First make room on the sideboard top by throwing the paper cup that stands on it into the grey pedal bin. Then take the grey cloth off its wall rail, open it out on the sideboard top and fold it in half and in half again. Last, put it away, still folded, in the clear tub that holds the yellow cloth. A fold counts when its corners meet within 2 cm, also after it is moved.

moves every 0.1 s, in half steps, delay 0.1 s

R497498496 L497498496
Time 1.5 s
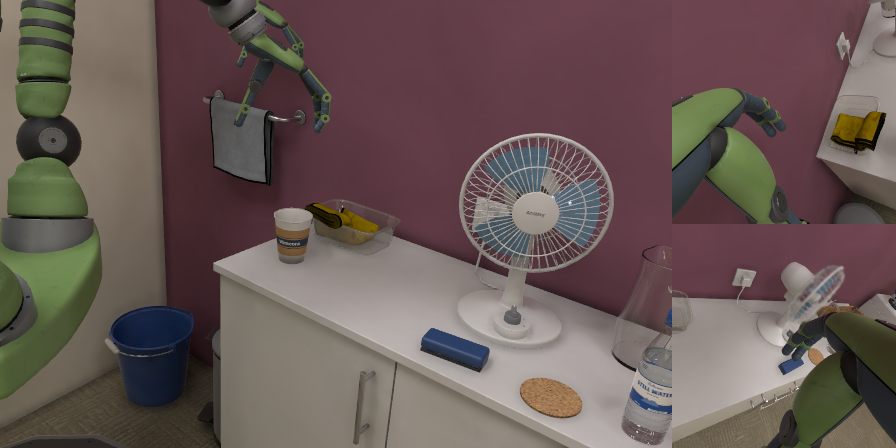C523 R481568513500600500599500512118t515472641i523610644m506610644e402499430 L462560636500600500401500488118t515527641i523390644m506390644e357501585

R498500498 L497500496
R498508498e500510500 L497506496e500510500
R498518498e500522500 L498518498e500522500
R497532496e500536500 L498532498e500536500
R497544496e500546500 L498544498e500546500
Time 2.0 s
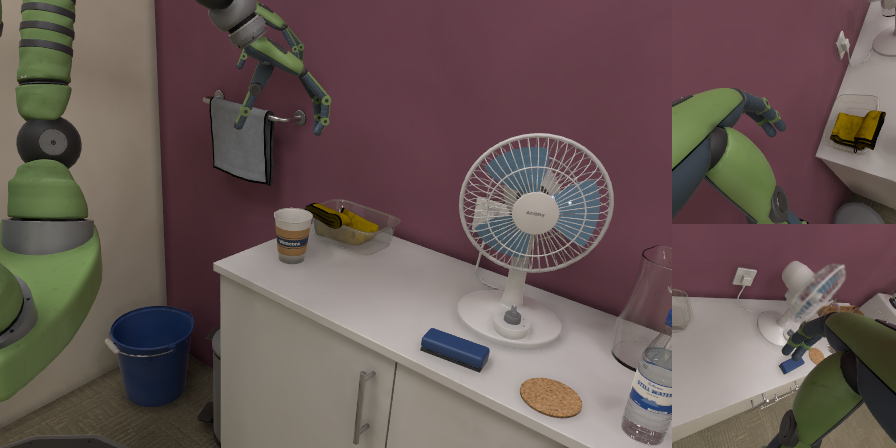C523 R481570513500600500599500512118t515472641i523610644m506610644e402502430 L462563636500600500401500488118t515527641i523390644m506390644e357504585

R497556496e500552500 L497554496e500552500
R498568498e500556500 L497566496e500556500
R498566498e500558500 L497564496e500558500
R498564498e500558500 L498562498e500558500
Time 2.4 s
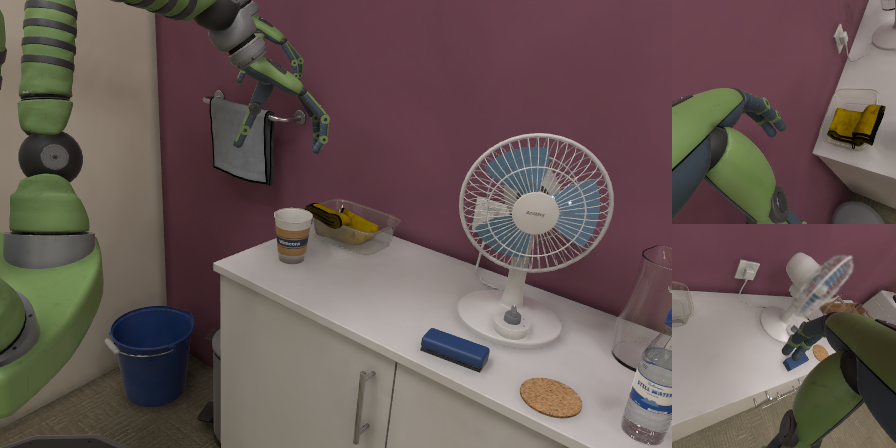C523 R481580513500600500599500512118t515472641i523610644m506610644e402510430 L462572636500600500401500488118t515527641i523390644m506390644e357512585

R497556496e500558500 L498554498e500558500
R497556496e500558500 L498554498e500558500
R497556496e500558500 L498556498e500558500
R498554498e500558500 L497554496e500558500
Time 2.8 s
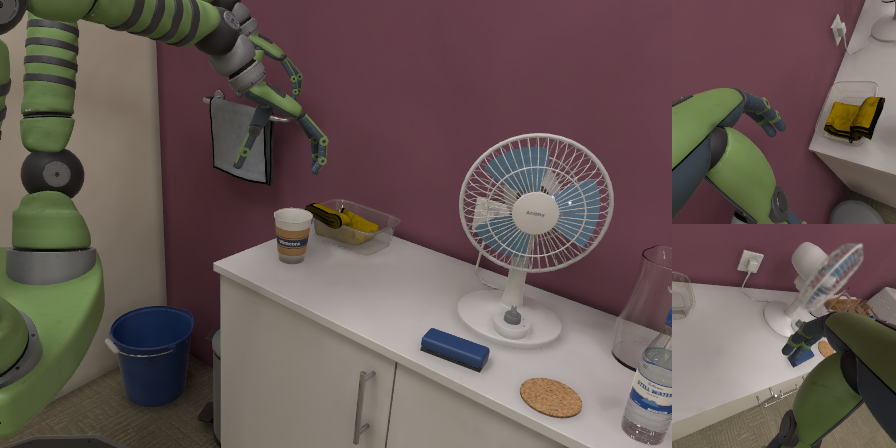C523 R481589513500600500599500512118t515472641i523610644m506610644e402519430 L462582636500600500401500488118t515527641i523390644m506390644e357521585

R498556498e500558500 L497556496e500558500
R498554498e500558500 L497552496e500558500
R497556496e500558500 L498554498e500558500
R497554496e500558498 L498554498e500558500
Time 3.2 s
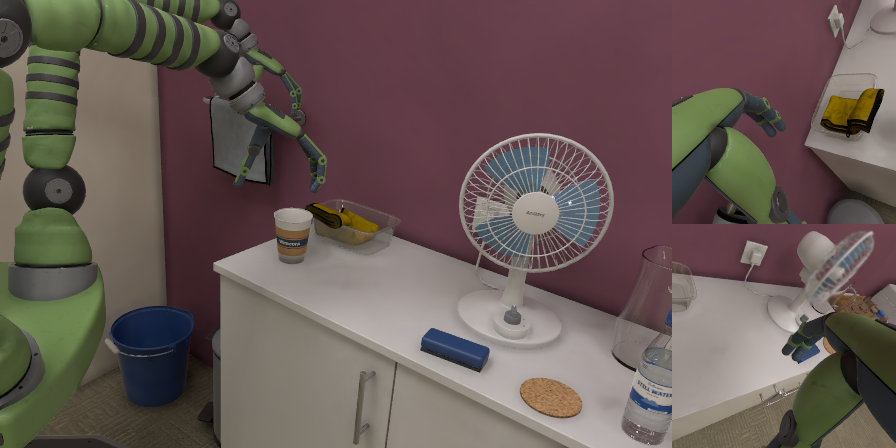C523 R481598513500600500599500512118t515472641i523610644m506610644e402528430 L462591636500600500401500488118t515527641i523390644m506390644e357530585

R497556496e500558500 L498556498e500558500
R498558498e500558500 L498556498e500558500
R498554498e500558500 L497554496e500558500
R498556498e500558500 L497556496e500558500
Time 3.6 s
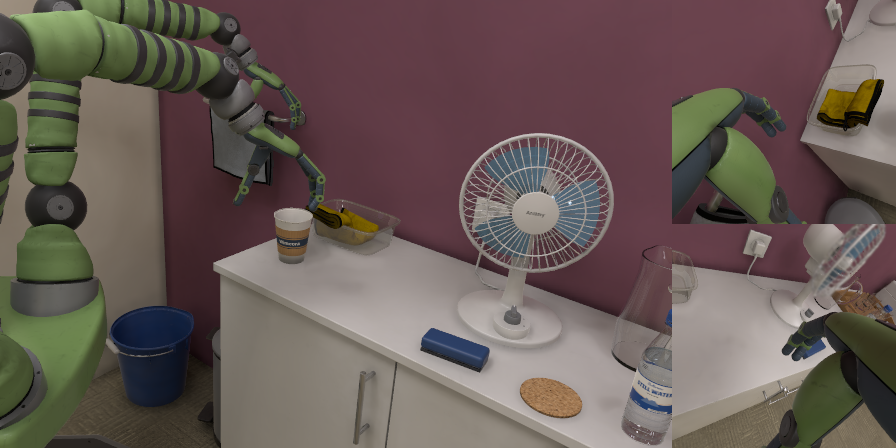C523 R480607513500600500599500512118t515472641i523610644m506610644e402537430 L462600636500600500401500488118t515527641i523390644m506390644e357539585

R498554498e500558500 L497554496e500558500
R499556496e500558500 L498554498e500558500
R499556496e500558500 L498554498e500558500
R498556498e500558500 L498554498e500558500
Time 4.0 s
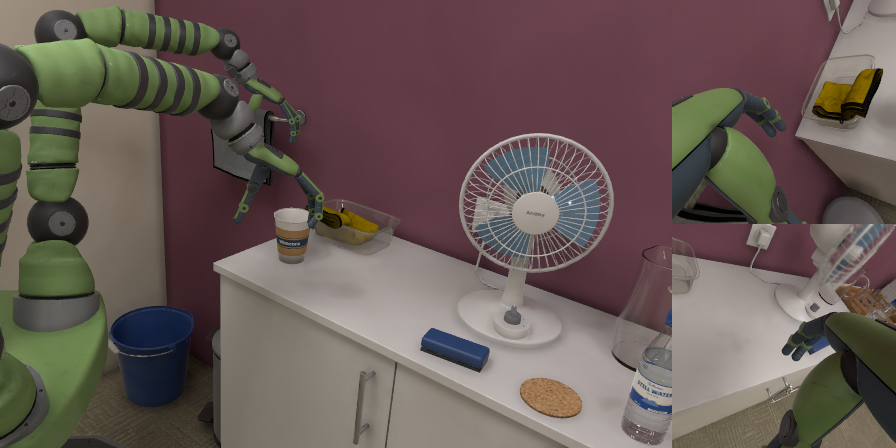C523 R481616513500600500599500512118t515472641i523610644m506610644e402546430 L462608636500600500401500488118t515527641i523390644m506390644e357548585

R498554498e500558500 L498554498e500558500
R498552498e500558500 L498552498e500558500
R498546498e498558498 L500544498e500558500
R498536498e498550498 L499534496e500550500
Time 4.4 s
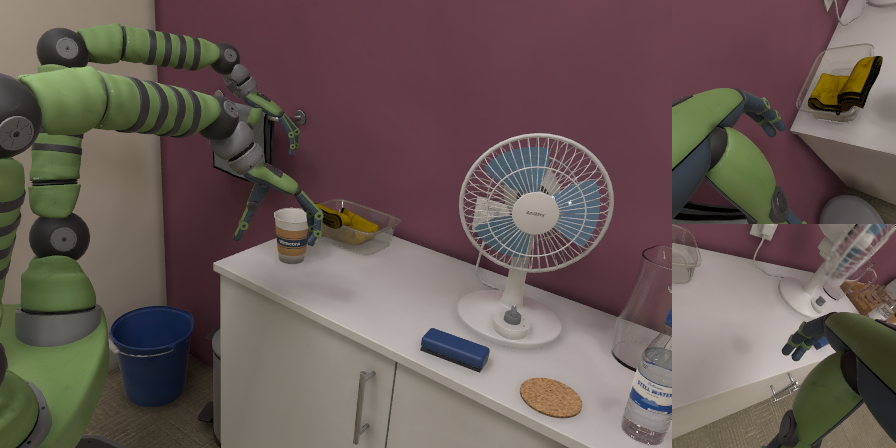C523 R481624513500600500599500512118t515472641i523610644m506610644e402555430 L462617636500600500401500488118t515527641i523390644m506390644e357557585

R498524498e498534498 L499522496e500534500
hold
L498504498
hold
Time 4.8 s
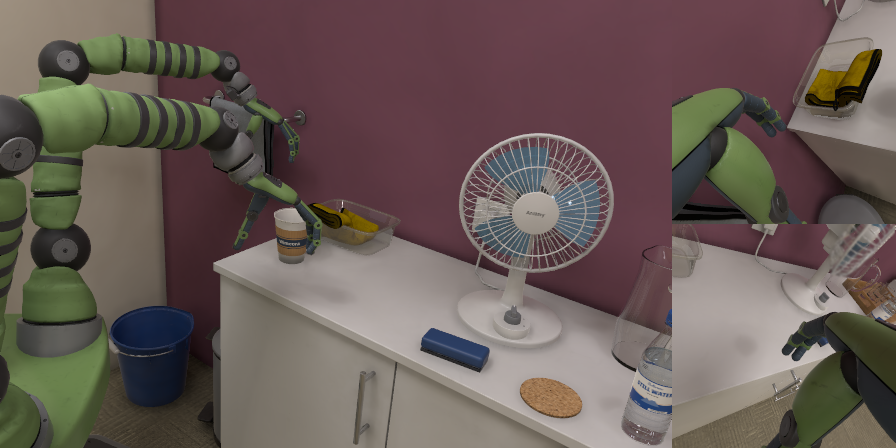C523 R480627513500600500599500512118t515472641i523610644m506610644e402559430 L462620636500600500401500488118t515527641i523390644m506390644e357561585

L498500498
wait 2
R502488530498478509500 L507514505491480494500t500498501i500502500m500502500
R509480563497456515500t500502501i500498500m500498500 L518530508479458488500t500493502i500508500m500508500
R513474589496438519500t500505502i500497501 L529548512470440482500t500489502i500512500m500512500
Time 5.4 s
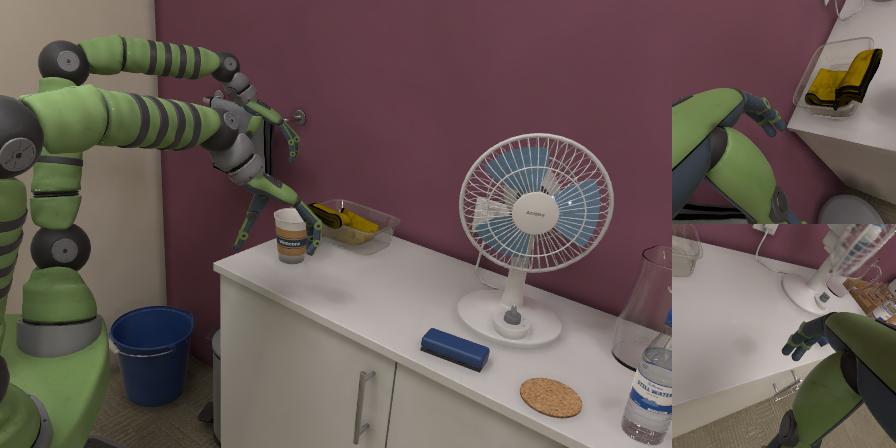C523 R480627515498600499599502516118t515472641i523610644m506610644e404560432 L462621636501600498401501484118t515526641i523391644m506391644e357561585

R515476599498430521500t500502501i500498500m500498500 L537558513463434481500t500490502i500512500m500512500
R513480600502426518500t500503501i500497500m500498500 L546564507461434480500t500492502i500512500m500512500
R512484598505424515500t500508502i500493500m500496500 L553570501459434478500t500490500i500512500m500512500
R510490594508422509500t500501501i500501500m500499500 L564578493457436478500i500511500m500511500
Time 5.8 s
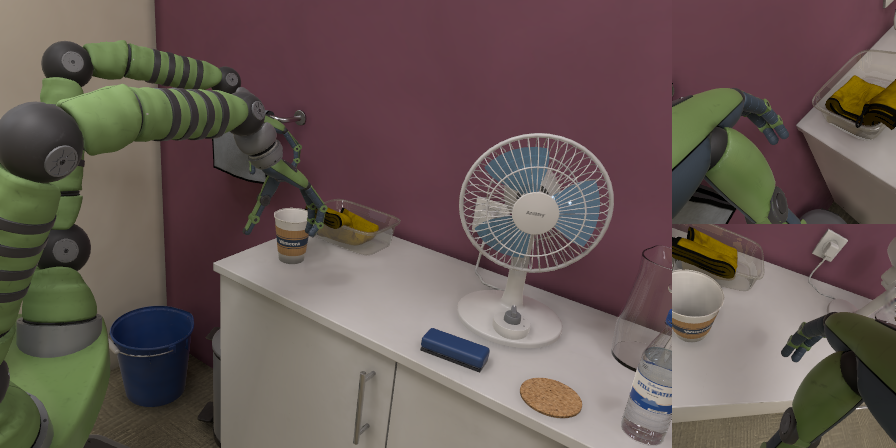C523 R482623530488599495585513550116t515476642i523606644m506608644e416564441 L469630637514597481413503451091t515514644i523408644m506407644e360562587

R509494592509422506500i500501500 L571584487454438477500i500505500m500505500
R509500590515424501500m500499500 L583594478452440477500t500495501i500503500m500503500
R509504590516424499500m500499500 L584594474453442479500
R508510586522426495500 L564570476464458485500t500501501i500503500m500502500
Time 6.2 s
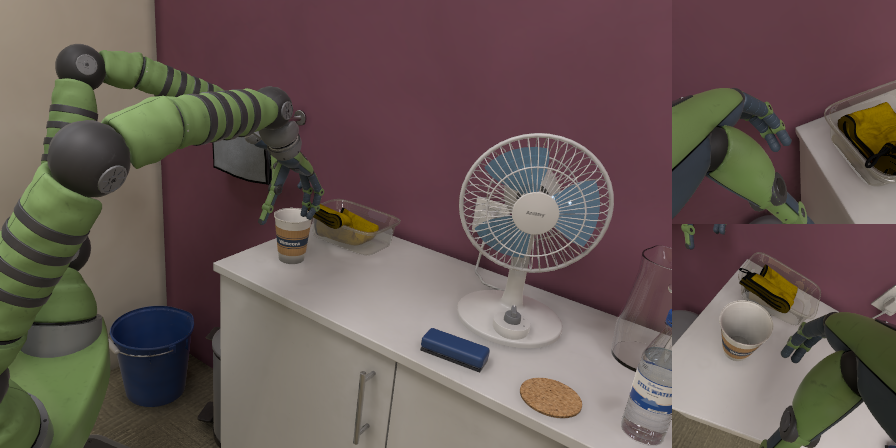C523 R484623545487599494557512581114t515477643i523606644m506606644e428572447 L482643635534588466434497425077t515507645i523416644m506415644e367564591

R508514586523426493500 L538540484t500493502i499510499m500506499
R507518584527428490500 Lt500501498i500499500m500501500
R505522585530428486500 Lt500503497i500499500m501500500
R505526583534430485500 Lt500492501i500505499m500503499
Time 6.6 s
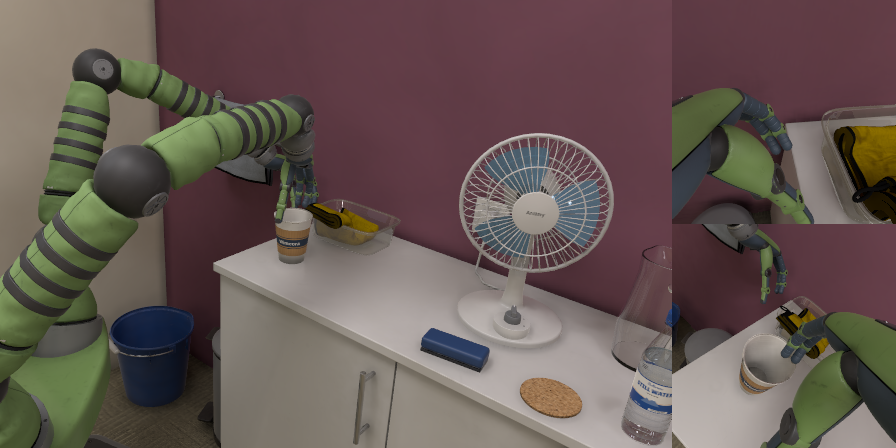C523 R485625559492600502521500598114t515477643i523605644m506606644e439582453 L489650632544581461445490417070t515504645i523420644m506419643e371565593

R506528578533436483500 Lt500503499i500498500m500498500
R506522556526454488500 Lt500501499
Lt500501499i500496501m500498501
R500504510507488496500 Lt500497500i500498500m500499500
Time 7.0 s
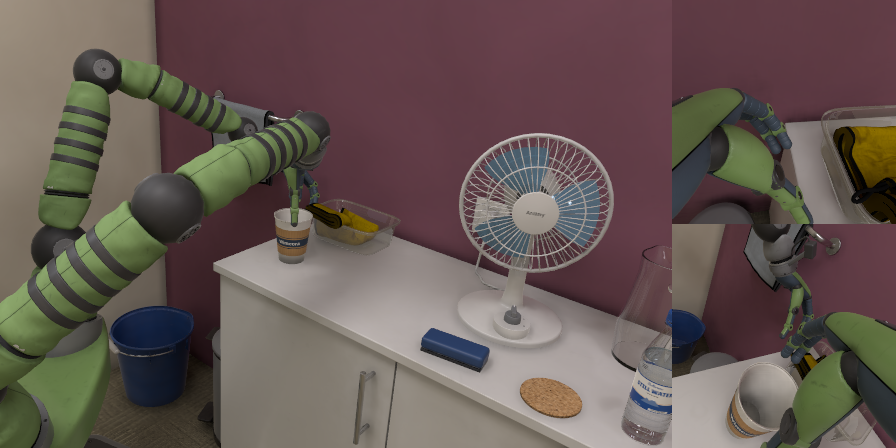C523 R487629572497599516489484598114t515477643i523606644m506606644e448592458 L489650632544581461445490417073t515506644i523417644m506417643e371565593

hold
hold
hold
hold
